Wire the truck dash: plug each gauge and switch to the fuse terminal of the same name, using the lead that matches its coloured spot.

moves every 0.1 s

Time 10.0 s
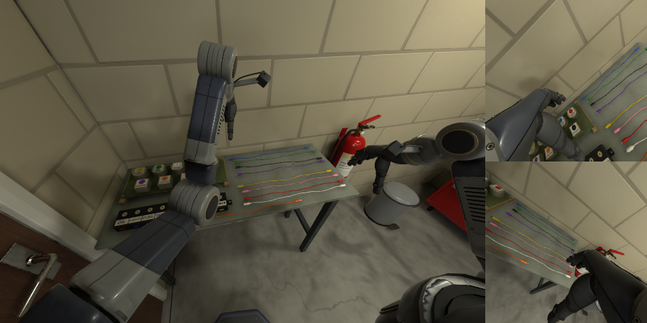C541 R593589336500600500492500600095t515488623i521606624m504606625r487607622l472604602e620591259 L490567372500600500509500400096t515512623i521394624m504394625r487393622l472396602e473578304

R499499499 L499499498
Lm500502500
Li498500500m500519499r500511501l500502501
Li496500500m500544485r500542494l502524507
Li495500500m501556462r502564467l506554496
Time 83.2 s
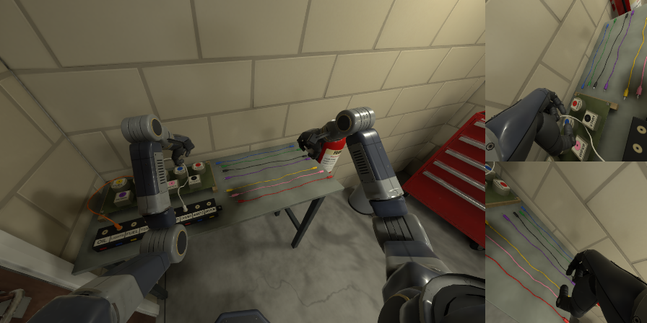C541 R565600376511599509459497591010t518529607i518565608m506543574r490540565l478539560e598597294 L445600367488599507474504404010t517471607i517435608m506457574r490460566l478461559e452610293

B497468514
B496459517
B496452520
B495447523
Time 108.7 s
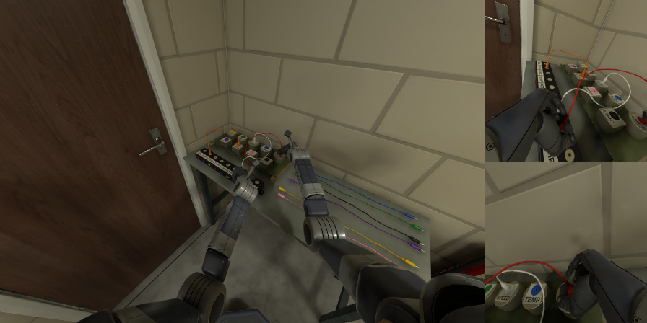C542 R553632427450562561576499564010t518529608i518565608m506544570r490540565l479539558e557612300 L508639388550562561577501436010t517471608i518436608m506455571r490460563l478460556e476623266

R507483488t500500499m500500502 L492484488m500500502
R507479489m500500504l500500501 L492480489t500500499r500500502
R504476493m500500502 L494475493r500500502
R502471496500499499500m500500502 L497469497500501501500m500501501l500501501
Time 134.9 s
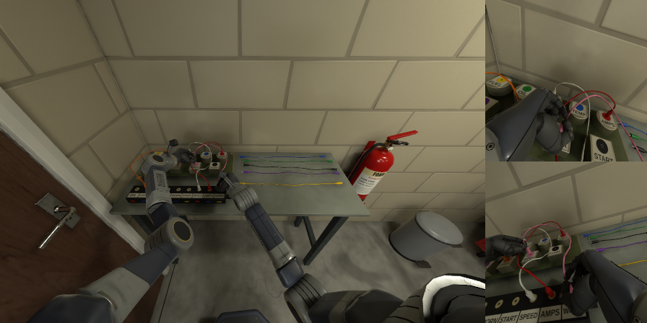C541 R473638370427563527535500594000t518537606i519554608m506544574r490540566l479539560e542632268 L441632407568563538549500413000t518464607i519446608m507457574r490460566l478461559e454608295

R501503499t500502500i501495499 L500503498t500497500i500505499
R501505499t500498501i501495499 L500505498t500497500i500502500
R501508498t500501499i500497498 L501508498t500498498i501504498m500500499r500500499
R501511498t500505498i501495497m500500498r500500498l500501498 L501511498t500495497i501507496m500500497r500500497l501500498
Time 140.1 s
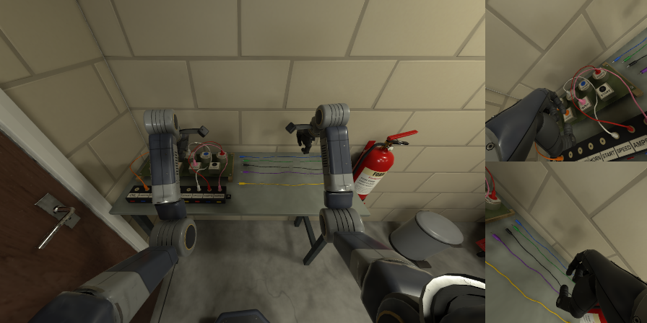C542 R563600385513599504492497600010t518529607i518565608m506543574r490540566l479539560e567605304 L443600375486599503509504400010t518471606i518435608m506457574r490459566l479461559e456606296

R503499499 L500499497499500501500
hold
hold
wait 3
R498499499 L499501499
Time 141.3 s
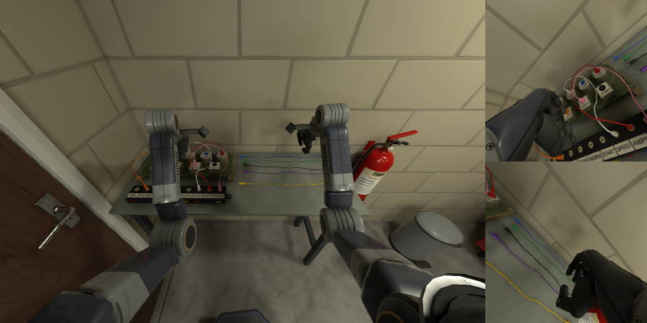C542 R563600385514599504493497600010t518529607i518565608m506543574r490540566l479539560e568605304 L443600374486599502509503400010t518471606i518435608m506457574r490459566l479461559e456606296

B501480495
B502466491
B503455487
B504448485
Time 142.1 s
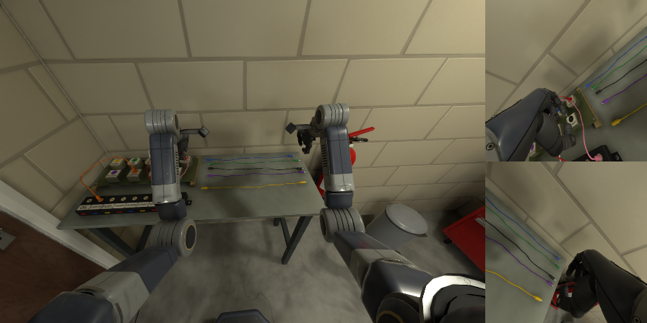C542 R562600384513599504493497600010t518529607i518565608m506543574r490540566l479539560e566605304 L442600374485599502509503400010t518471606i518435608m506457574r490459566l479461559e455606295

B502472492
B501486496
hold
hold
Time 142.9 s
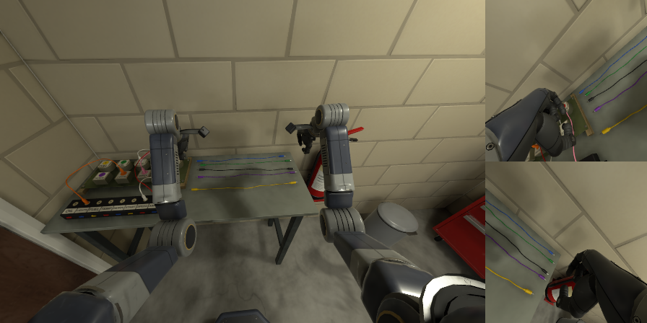C541 R563600385514599504493497600010t518529607i518565608m506543574r490540566l479539560e568605304 L443600374486599502509503400010t518471606i518435608m506457574r490459566l479461559e457606296

hold
hold
R498500498 L498501498
R500508498 L499509498
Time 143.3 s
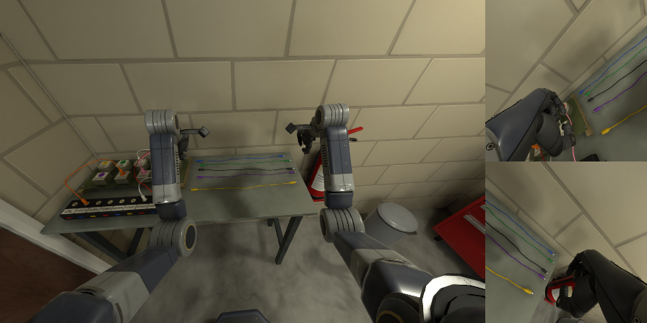C541 R563600384514599504493497600010t518529607i518565608m506543574r490540566l479539560e568605304 L443600374486599502509503400010t518471606i518435608m506457574r490459566l479461559e457606295

R501519498500499500500 L499519497
R501531498500498500500 L499530496
R502540498500498500500 L498540494500501500500
R502549497500497500500 L497550493
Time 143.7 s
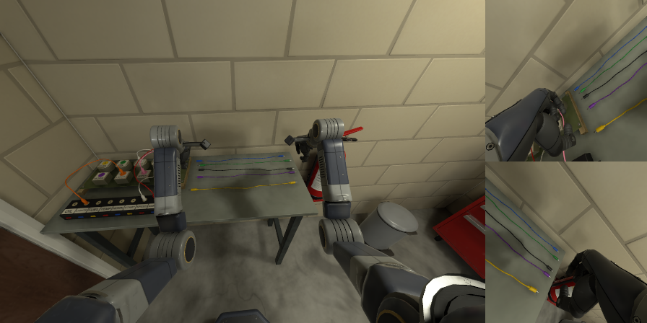C541 R563613384513599504490497599010t518529607i518565608m506543574r490540566l479539560e567612298 L442613373486599502508503400010t518471606i518435608m506457574r490459566l479461559e456614289

R502555496501497500500 L497555493
R502553496501497500500 L498554494
R502548497 L499549495501501499500
R501541497500498500500 L499542497
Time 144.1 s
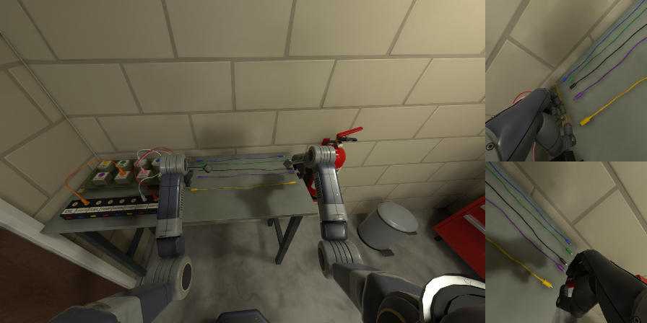C541 R564637383513599505486497599010t518529607i518565608m506543574r490540566l479539560e566622287 L442637371486599502507503400010t518471606i518435608m506457574r490459566l479461559e454624276

R501534497 L499534499500500500500
R501525498501499500500 L500526499
R501518499501499499500 L500519499
R500509499500499500500 L500509499
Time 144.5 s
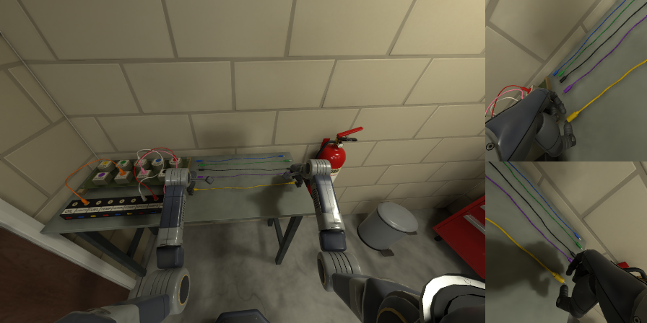C541 R565649383513599506484496599010t518529607i518565608m506543574r490540566l479539560e565626282 L442649371486599502507503400010t518471606i518435608m506457574r490459566l479461559e454627272

hold
R500499499
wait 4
R500498499 L500499499
hold
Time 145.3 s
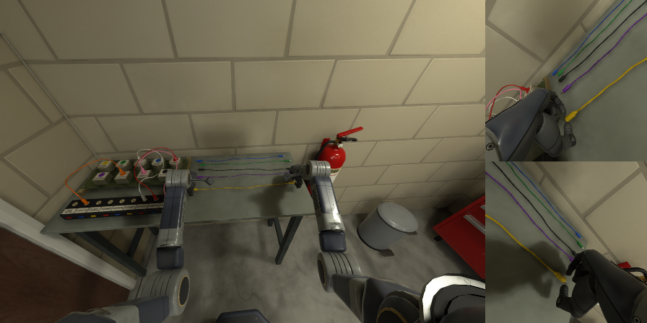C541 R565650383513599506484496599010t518529607i518565608m506543574r490540566l479539560e565626282 L442650371486599502507503400010t518471606i518435608m506457574r490459566l479461559e454627271

hold
hold
R498503502500501499500 L501502503
R495506505500502499500 L503505507500501500500
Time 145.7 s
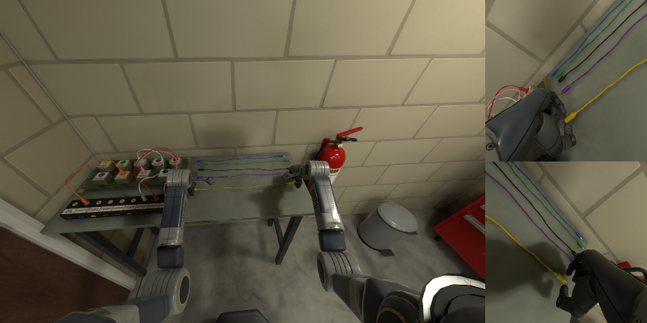C541 R565651384514599505485497599010t518529607i518565608m506543574r490540566l479539560e565626282 L442651372486599502507503400010t518471606i518435608m506457574r490459566l479461559e454627272

R494508506500502500500 L503508507
R496509505 L502509505
R498509502 L501509503
R499509499 L500508500
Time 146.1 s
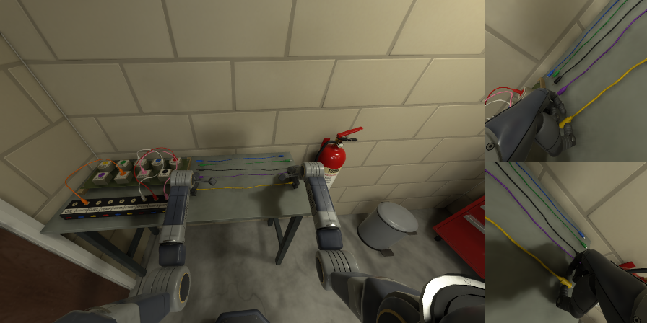C541 R563655386514599505486497599010t518529607i518565608m506543574r490540566l479539560e564625283 L443655375486599502506503400010t518471606i518435608m506457574r490459566l479461559e454626273

R500507499 L500507499
R500504499 L500504499
R500502499 L499502499
hold
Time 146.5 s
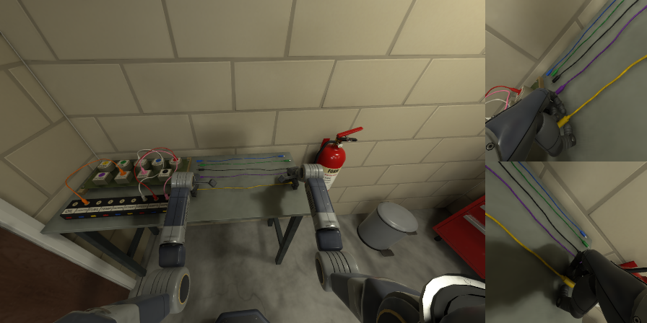C541 R563656386514599505486496599009t517529606i518565608m506543574r490540566l479539560e564625283 L443656375486599503506504400010t518471606i518435608m506457574r490459566l479461559e454627273

hold
L500501499
Li499500500
hold
Rt500504500i500496500 Lt500496501i500504501
R499501499t500505500 L499501499
Ri500495500 L498501498t500496500i501505500
Ri500496500 Lt500497500i501505500
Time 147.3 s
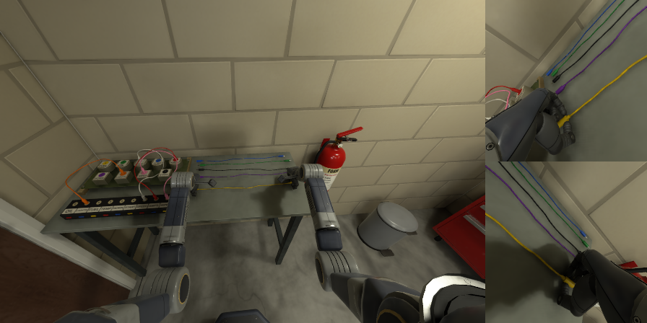C541 R563656386513599505486496599004t517533606i518561607m506543574r490540566l479539560e563625283 L443656375486599503506504400004t518467606i518439608m506457574r490459566l479461559e453627273

R499500498i500496500 Li501505500
Rt500501500i500496500 Li500505500
R500500498500500498500t500498500i500500501 L500501499500500502500t500502499i500501499
R499500499501500490500t500501499i500499499m500500499r500500499l500500499 L500501498499499510500t500499498i500502498m500500498r500500497l500500498
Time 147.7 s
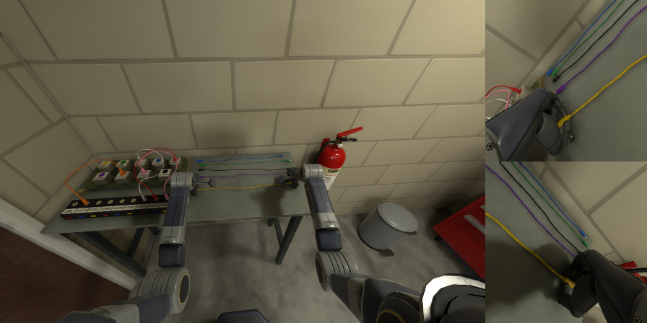C541 R563656386515599505486497599002t517534606i518558608m506543574r490540566l479539560e563626282 L443656375485599503506504400001t518466606i519443608m506457574r490459566l479461559e454627272

R499500499503501481500t501502498i501498498m500500497r500500497l500500497 L501501498499499519500m501500497
R499500499504501477500t501504498i501497499 L501500499499499523500t500497499i500503500r500500497l500500497
R498499499503501476500m500500497r500500497l501500497 L501500499498499524500m500500497r500500497
R498499499503501476500t500502500i500497500m500500497r500500497l501501497 L501500499498499524500m500500497r500500497l501499498
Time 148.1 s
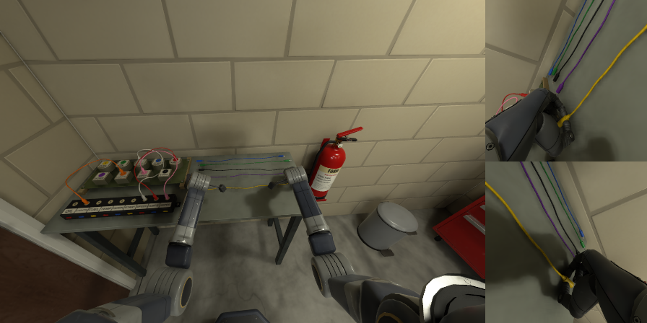C541 R564656386545589509486497599001t518534605i519557607m506544571r490540563l479539557e561627281 L442656375455589500507504400001t518466605i519443607m507457571r490460563l479461556e456626273

R499500499503500476500t500503500m500500497 L500501499498500524500t500497499m500500497r500500497l501499498
R499501499503500476500m500500497r500500497l500500498 L500501499498500525500
R499499499503501478500i500496499m500500497r500500497l500500498 L500500499499499523500i501503499m500500497r500499497l500500498
R498492499502501486500 L501494499500499514500
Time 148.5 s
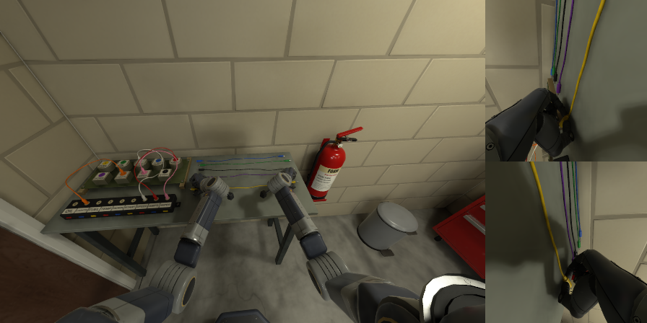C541 R564655386573568513486497599001t517535606i518557608m506544567r490540560l479540554e558627281 L441655374426568498506504400001t517465606i518443608m507457567r490459560l479460554e457625275

R496483499m500501498r500501498l500501499 L503485499
R493470497 L504473500m500499498r500499499l500499499
R490459496500500502500 L504463500500500499500
R483449495500500505500m500500499r499502499l500501499e499490516 L500452502502499495500
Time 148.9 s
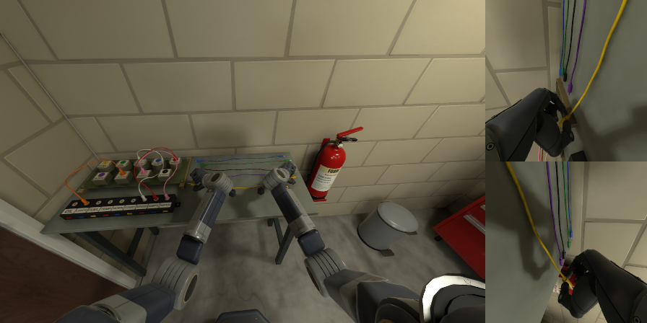C541 R562643385575565513486496599001t518534606i518557608m506545565r490541558l479541553e557626283 L443644375424565498506504400001t517465606i519443608m507456565r490458558l478459553e459624276

R477442494500500509500 L494444505504497492500
R474439493499500511500 L490440507505497489500
R472439492498501512500 L487439508506497487500e506480524
R466444490499501514500 L485440510508496485500
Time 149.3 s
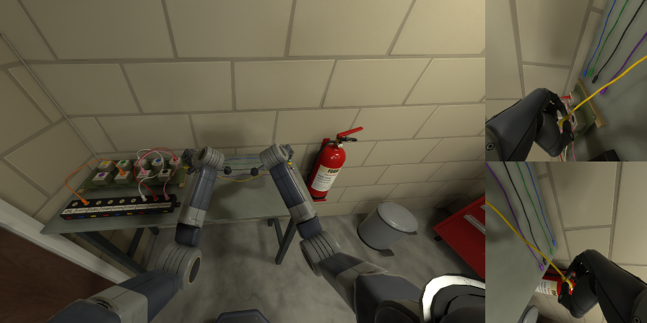C541 R550617382564576512487495599001t518534606i518557608m506544565r490543557l478541552e554619293 L439619378436576500512510401001t517465606i519443608m507456564r490458558l478459553e461617285

R460451489499501517500 L484446512509495483500
R451467487498501520500 L483463514510494479500
R443483485498501522500 L483481516512493476500
R441491484498501522500 L483491516512493476500
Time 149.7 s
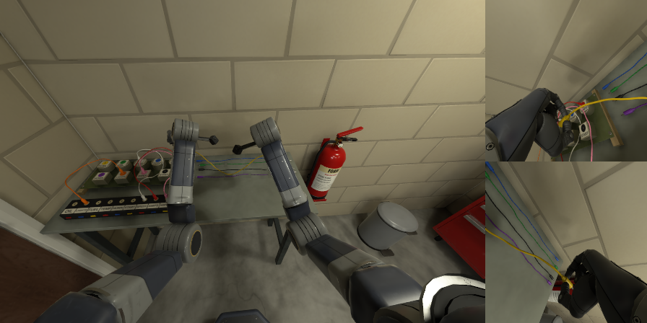C541 R528603377538592509490494599001t518534606i518557608m506544564r490543557l478541552e544610301 L433603385462592509525519405001t517465606i519443608m507456564r490458558l478459553e460607294

R445492485498501522500 L484492515511494478500
R452494487499501519500 L487493513510495481500t501497499i500504498
R460495489499501516500 L490495510509495484500
R469495491499500513500 L492496508507496487500
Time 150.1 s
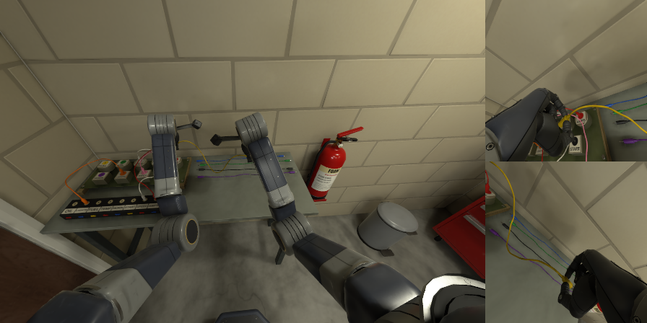C541 R505600371510599507493494600001t518534606i518557608m506544564r490543557l478541552e534608300 L429600392490597521540523411001t518466606i519443608m507456564r490458558l478459553e458604297

R477496493499500510500 L494496506505498490500
R487498496500500506500 L497498502503499495500
hold
L501499499
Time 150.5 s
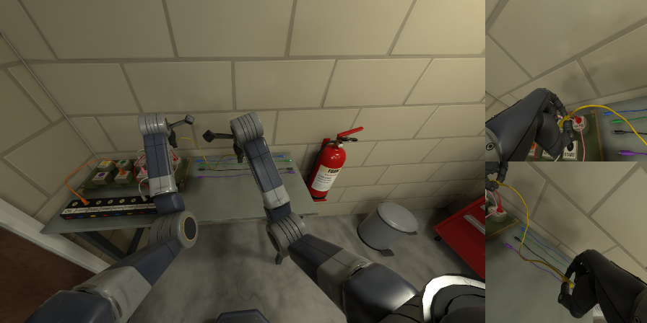C541 R498600369501600506493494600001t518534606i518557608m506544564r490543557l478541552e531608299 L427600394499597526544524413001t518466606i519443608m507456564r490458558l478459553e457603298

hold
hold
hold
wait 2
R501500498 L501499498
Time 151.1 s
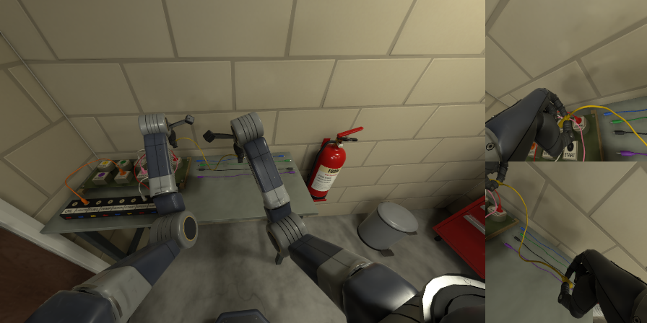C541 R498600369501600506493494600001t518534606i518557608m506544564r490543557l478541552e531608299 L427600394498597526544524413001t518466606i519443608m507456564r490458558l478459553e457603298

R502500498
hold
hold
hold
B500503500
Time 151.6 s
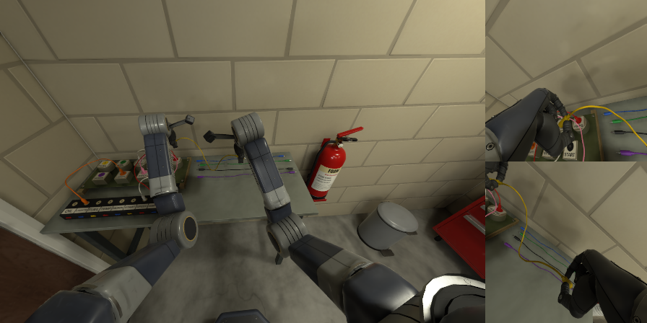C541 R498600369501600506493494600001t518534606i518557608m506544564r490543557l478541552e531608299 L427600394498597526544524413001t518466606i519443608m507456564r490458558l478459553e457603298

R500499499 L501499499 B502510501
B504521503
B506532506
L494502499 B507542508
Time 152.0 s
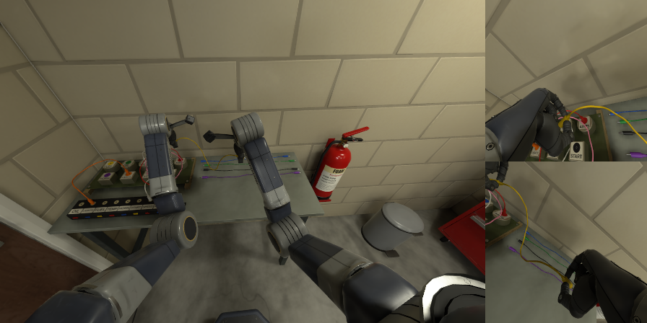C541 R497600369500600506493494600001t518534606i518557608m506544564r490543557l478541552e529608299 L427599394497597526544524413001t518466606i519443608m507456564r490458558l478459552e455603298

B508550509
L498500498500500499500 B509556509
B510559510
B510561510
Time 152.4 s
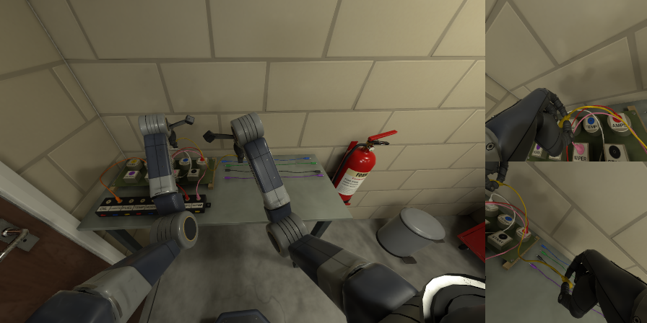C541 R498600369501600506493494600001t518534606i518557608m506544564r490543557l478541552e531608299 L427600394499597525544523413001t518466606i519443608m507456564r490458558l478459552e457603298

B510561510
B509559510
B509555510
B508549509
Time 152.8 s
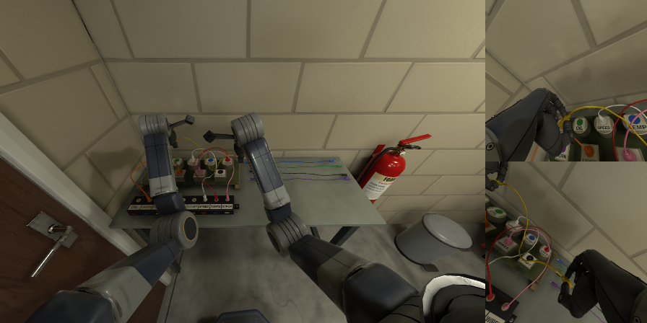C542 R499600369501600506493494600001t518534606i518557608m506544564r490543557l478541552e532608299 L428600394499597525544523413001t518466606i519443608m507456564r490458558l478459553e458603298

B507541507
L504498499 B505532505
B504522503
B502511502
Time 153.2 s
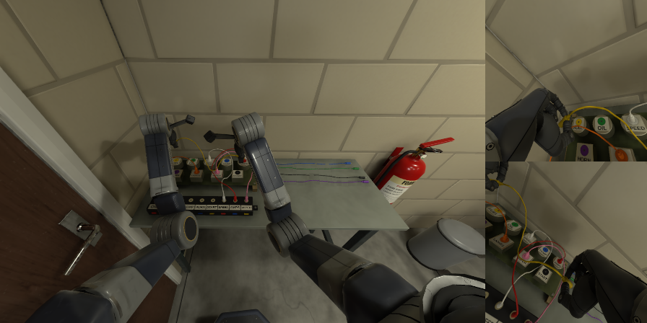C542 R499600369501600506493494600001t518534606i518557608m506544564r490543557l478541552e533608299 L428600394499597525544523413001t518466606i519443608m507456564r490458558l478459552e459603298

hold
hold
hold
hold
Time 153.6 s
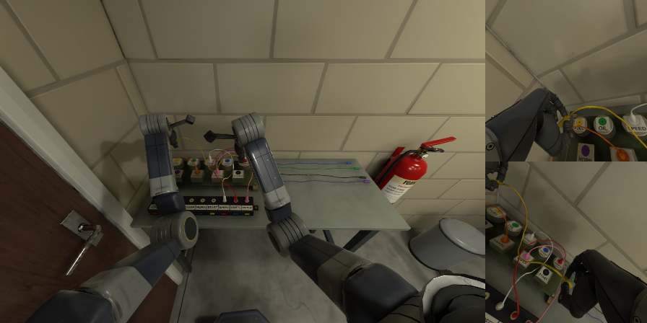C541 R498600369501600506493494600001t518534606i518557608m506544564r490543557l478541552e531608299 L428599394498597526544524413001t518466606i519443608m507456564r490458558l478459552e457603298

hold
hold
hold
hold
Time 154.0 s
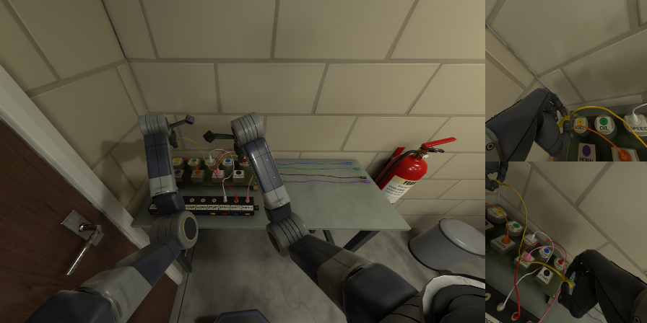C542 R498600369501600506493494600001t518534606i518557608m506544564r490543557l478541552e532608299 L427600394499597525544523413001t518466606i519443608m507456564r490458558l478459553e458603298

hold
hold
R499500498500500501500i501496497
R491501496500500504500 L498501501502499496500
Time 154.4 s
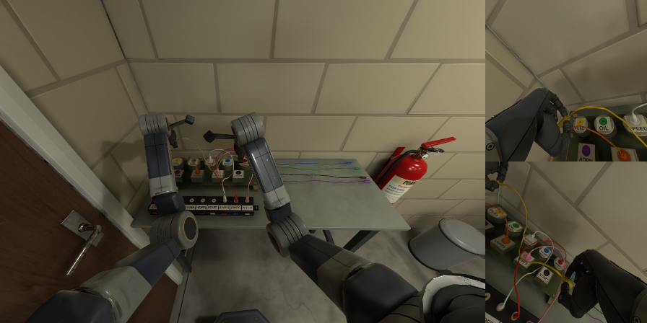C541 R498600369500600506493494600001t518534606i518557608m506544564r490543557l478541552e531608299 L427600394499597525544523413001t518466606i519443608m507456564r490458558l478459553e457603298

R481501493500500508500 L496502504504498492500
R469503489499501512500 L493504507506497488500
R459505486498501516500 L490505509509497485500
R450506483499501521500 L488507511511496481500
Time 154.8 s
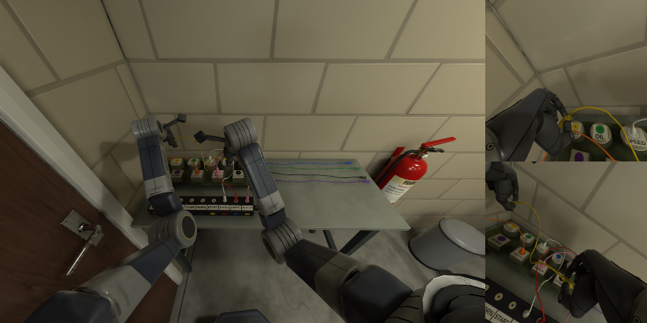C541 R484601365483598505495494600001t518534606i519557607m506544564r490543557l478541552e527611295 L425602397514593535551523417001t518466606i519443608m507456564r490458558l478459552e456603298

R445506481499501524500 L488508513512495478500
R443508480498501524500 L488508514513495477500
R442508480498501524500 L488509515513495476500
R441508480499501525500 L488510515513494476500
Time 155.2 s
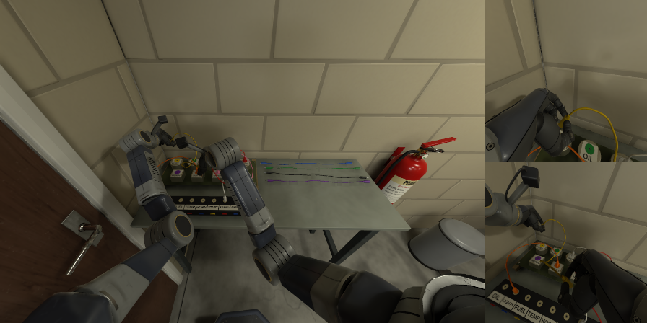C541 R458604357449586503499496600001t518534606i519557607m506544564r490543557l478541552e522616286 L421605405541575553564517426001t518466606i519443608m507456564r490458558l478459553e454604297

R442510480499501525500 L488510515513494477500
R447519481499501523500 L489513515513495477500
R456529484499501519500 L490518514512495478500
R475541491499500511500 L493529509508496485500
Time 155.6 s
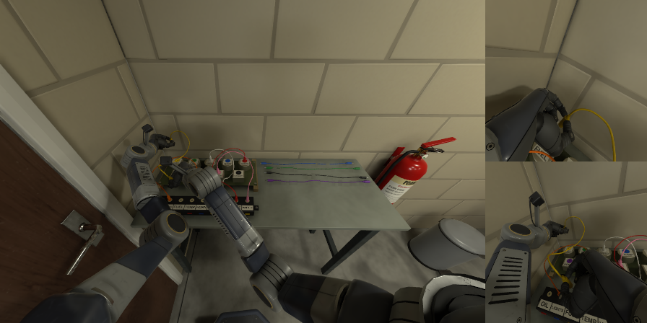C541 R433612349423564502501498600001t518534606i519557607m506544564r490543557l478541552e521622275 L416610413558545568574506433001t518466606i519443608m507456564r490458558l478459553e450605297

R493549497500500504500 L497537504504498493500
R502546500 L501536500502499497500
R502538500 L501531499
R502528499 L501524498
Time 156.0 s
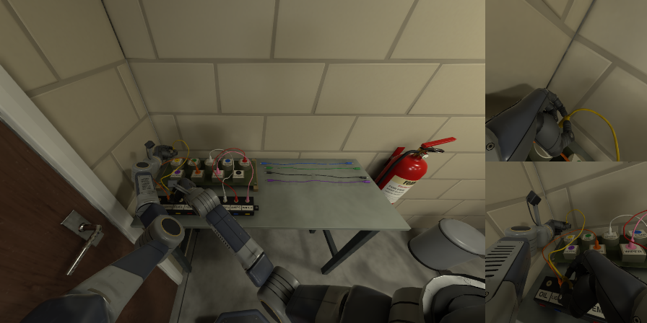C541 R430632348421561502501498600001t518534606i519557607m506544564r490543557l478541552e525627269 L415626414559538571576503435001t518466606i519443608m507456564r490458558l478459553e447607295

R501520499 L501516498
R501510499 L502508499
hold
hold
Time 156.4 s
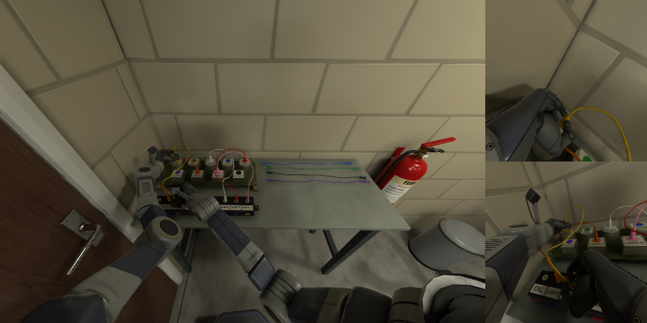C541 R431638348421561502501498600001t518534606i519557607m506544564r490543557l478541552e527628268 L415631414559538571576503435001t518466606i519443608m507456564r490458558l478459553e446608295

R501499499 Lt500497500i501505498
L501498498
hold
hold
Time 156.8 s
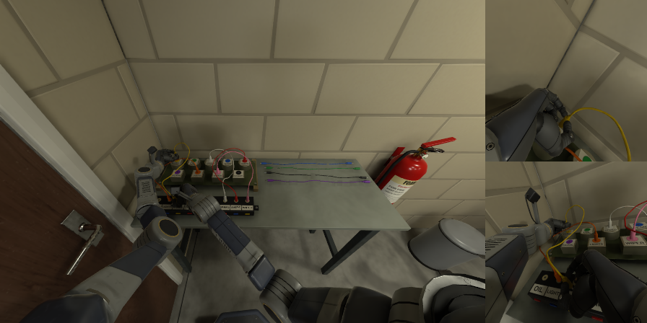C541 R430638348421562502501498600001t518534606i519557607m506544564r490543557l478541552e527628268 L415631414559538571576503435002t518466607i519444608m507456564r490458558l478459552e446608295

hold
R501502500500500501500 L501501499
R501504502 L500503499
R501504505 L500503499
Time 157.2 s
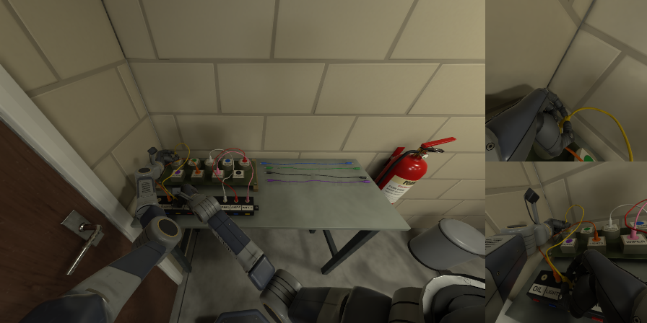C541 R430639349421561502501498600001t518534606i519557607m506544564r490543557l478541552e527628269 L415632414559538571576503435002t518466607i519444608m507456564r490458558l478459552e446608295

R501502507 L500503499
R502500508501500500500 L501503498
R502499509 L501502498t500495497
R501499506 L501501498
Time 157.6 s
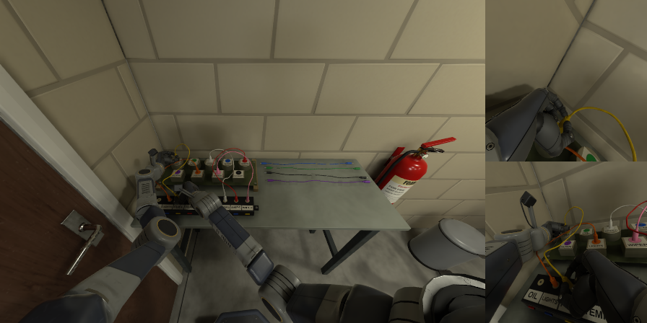C541 R430639353421561502501498600001t518534606i519557607m506544564r490543557l478541552e526627271 L414634414559538571576503435001t518466607i519444608m507456564r490458558l478459553e445608295

R501499503 L500501498
R501500501
R501501500
L501500498
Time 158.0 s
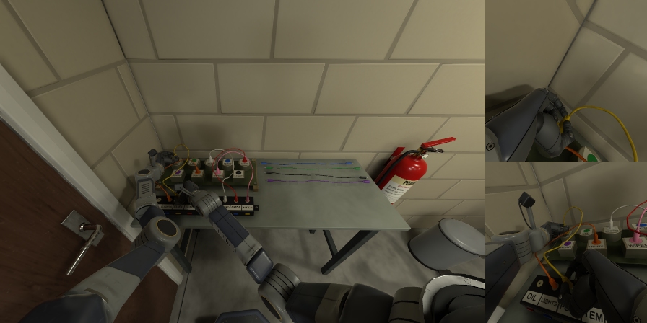C541 R430640354421561502501498600001t518534606i519557607m506544564r490543557l478541552e525626272 L414634414559538571576503435001t518466606i519444608m507456564r490458558l478459553e445608295

R501501499
R501502499
R501503499
R502502499
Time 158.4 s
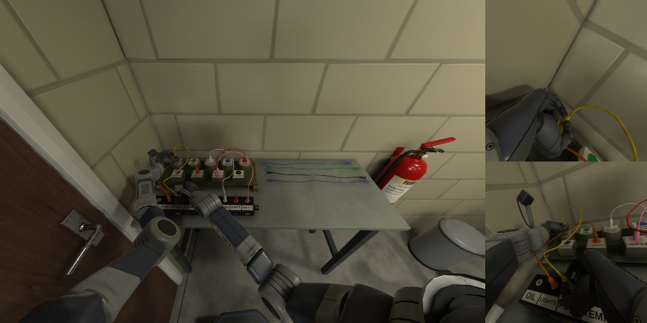C541 R430641354421561502501498600001t518534606i519557607m506544564r490543557l478541552e526626271 L414634414559538571576503435001t518466606i519444608m507456564r490458558l478459552e445608295

R504500499
R505500500
R505500500
R504500499
